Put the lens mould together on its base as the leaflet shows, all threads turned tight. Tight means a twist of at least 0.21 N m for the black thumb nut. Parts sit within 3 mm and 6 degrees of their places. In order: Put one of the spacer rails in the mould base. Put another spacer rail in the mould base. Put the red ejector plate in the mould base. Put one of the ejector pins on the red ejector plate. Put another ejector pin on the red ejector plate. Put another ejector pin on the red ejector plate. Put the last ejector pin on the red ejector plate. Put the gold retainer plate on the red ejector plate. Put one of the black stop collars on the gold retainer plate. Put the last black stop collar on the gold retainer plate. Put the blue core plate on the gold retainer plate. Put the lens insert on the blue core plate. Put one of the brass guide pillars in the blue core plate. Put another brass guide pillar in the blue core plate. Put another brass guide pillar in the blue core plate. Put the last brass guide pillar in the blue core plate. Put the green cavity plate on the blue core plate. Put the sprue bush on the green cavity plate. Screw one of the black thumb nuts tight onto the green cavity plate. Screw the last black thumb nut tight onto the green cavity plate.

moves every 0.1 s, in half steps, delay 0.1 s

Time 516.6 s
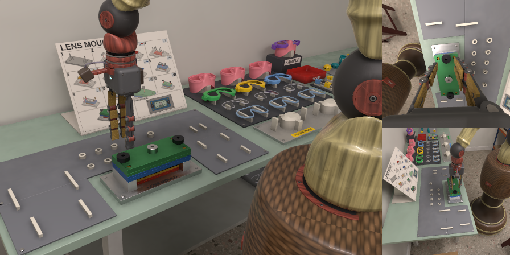C528 R462612443499600500446499584046e524468408

R524436517
R514466511
hold
hold
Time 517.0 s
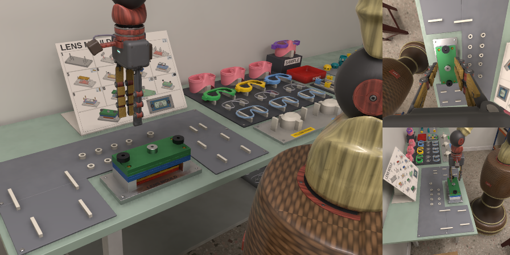C528 R466601446499600500446499584046e533462405

hold
hold
R504496500
hold
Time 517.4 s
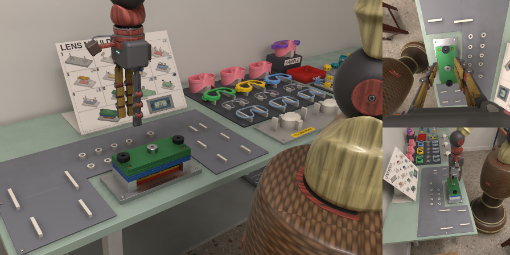C528 R466601446500600500446500584046e533462405

hold
hold
hold
hold
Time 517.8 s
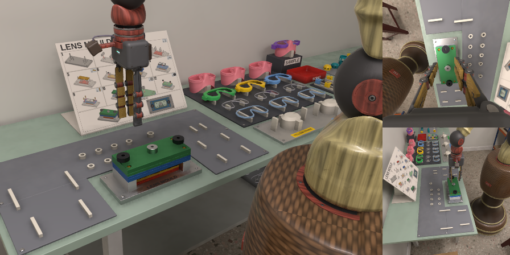C528 R466601446500600500445500584046e533462405

hold
hold
hold
hold
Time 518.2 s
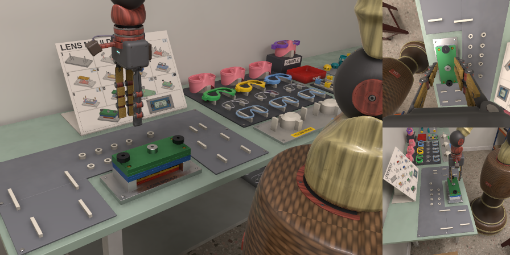C528 R466601446500600500445500584046e533462405

done
